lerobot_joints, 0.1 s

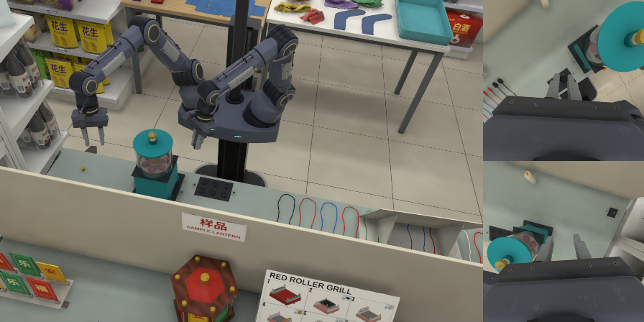R joints 2 29 -21 64 -1 73 -41, 561 -398 382, 19 7 -98, 34 -94 0, 40. L joints -42 33 -4 93 -16 53 7, 445 -61 345, 19 -16 -97, -64 -77 0, 15. Torso joints 582. Base. Camera 1503 221 1457, -67 -7 -74, -19 98 8
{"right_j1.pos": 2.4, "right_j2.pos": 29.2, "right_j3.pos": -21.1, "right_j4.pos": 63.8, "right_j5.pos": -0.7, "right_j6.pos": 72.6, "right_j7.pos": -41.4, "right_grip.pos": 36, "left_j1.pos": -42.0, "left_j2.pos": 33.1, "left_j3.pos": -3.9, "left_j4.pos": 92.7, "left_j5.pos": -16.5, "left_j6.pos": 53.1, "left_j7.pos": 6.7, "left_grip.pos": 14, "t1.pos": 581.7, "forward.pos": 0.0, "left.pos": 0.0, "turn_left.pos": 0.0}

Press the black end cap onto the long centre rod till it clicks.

{"right_j1.pos": 2.5, "right_j2.pos": 29.2, "right_j3.pos": -21.1, "right_j4.pos": 63.8, "right_j5.pos": -0.7, "right_j6.pos": 72.6, "right_j7.pos": -41.4, "right_grip.pos": 36, "left_j1.pos": -43.6, "left_j2.pos": 37.0, "left_j3.pos": 0.4, "left_j4.pos": 85.0, "left_j5.pos": -15.6, "left_j6.pos": 57.7, "left_j7.pos": 1.2, "left_grip.pos": 0, "t1.pos": 581.7, "forward.pos": 0.0, "left.pos": 0.0, "turn_left.pos": 0.0}
